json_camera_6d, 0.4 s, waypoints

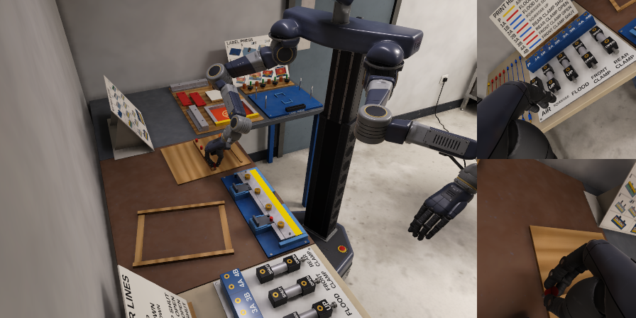R -102 22 1503, 1 79 61, -97 -14 21, 4, tips 15 37 124, 24 56 126, 6 56 125, -10 42 56, -22 42 51. L 536 181 982, 1 80 60, 91 -26 32, 96, tips 15 12 123, 21 -106 124, 4 -106 125, -13 -107 122, -28 -104 102. Base. Camera 1014, -1 -80 -60
{"right": {"position": [-0.102, 0.022, 1.503], "rotation": [-0.253, 0.593, -0.764, -0.967, -0.144, 0.208], "gripper": 0.004, "thumb": [0.015, 0.037, 0.124], "index": [0.024, 0.056, 0.126], "middle": [0.006, 0.056, 0.125], "ring": [-0.010, 0.042, 0.056], "little": [-0.022, 0.042, 0.051]}, "left": {"position": [0.536, 0.181, 0.982], "rotation": [-0.415, -0.546, 0.728, 0.910, -0.259, 0.325], "gripper": 0.096, "thumb": [0.015, 0.012, 0.123], "index": [0.021, -0.106, 0.124], "middle": [0.004, -0.106, 0.125], "ring": [-0.013, -0.107, 0.122], "little": [-0.028, -0.104, 0.102]}, "base": [0.000, 0.000, 0.000]}

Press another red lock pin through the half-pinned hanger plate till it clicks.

{"right": {"position": [-0.027, 0.088, 1.398], "rotation": [-0.003, 0.606, -0.796, -1.000, 0.007, 0.009], "gripper": 0.000, "thumb": [0.016, 0.053, 0.118], "index": [0.022, 0.047, 0.122], "middle": [0.006, 0.048, 0.121], "ring": [-0.010, 0.042, 0.056], "little": [-0.021, 0.041, 0.052]}, "left": {"position": [0.536, 0.182, 0.982], "rotation": [-0.415, -0.546, 0.728, 0.910, -0.257, 0.326], "gripper": 0.096, "thumb": [0.015, 0.012, 0.123], "index": [0.021, -0.106, 0.124], "middle": [0.004, -0.106, 0.125], "ring": [-0.013, -0.107, 0.122], "little": [-0.028, -0.104, 0.102]}, "base": [0.000, 0.000, 0.000]}
